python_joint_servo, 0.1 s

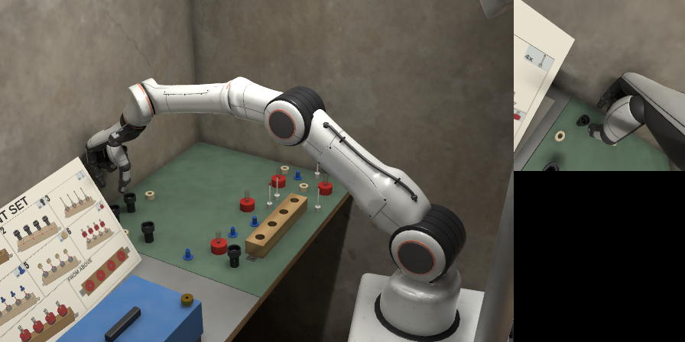R joints 19 52 52 -7 47 -20, 866 -237 124, -1 1 -100, 97 -23 -1, 27, tips 21 33 176, 22 101 178, 9 62 106, -14 57 94, -30 55 85. Torso joints 568. Base. Camera 115 1012 959, 24 -84 -49, -96 -27 -1
arm.servo_j([0.327, 0.900, 0.911, -0.123, 0.813, -0.351])
arm.gripper.move(0.027)
arm.move_thumb(0.021, 0.033, 0.176)
arm.move_index(0.022, 0.101, 0.178)
arm.move_middle(0.009, 0.062, 0.106)
arm.move_ring(-0.014, 0.057, 0.094)
arm.move_little(-0.030, 0.055, 0.085)
torso.move(0.568)
base.move(0.000, 0.000, 0.000)

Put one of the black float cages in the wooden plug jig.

arm.servo_j([0.326, 0.904, 0.953, -0.091, 0.738, -0.340])
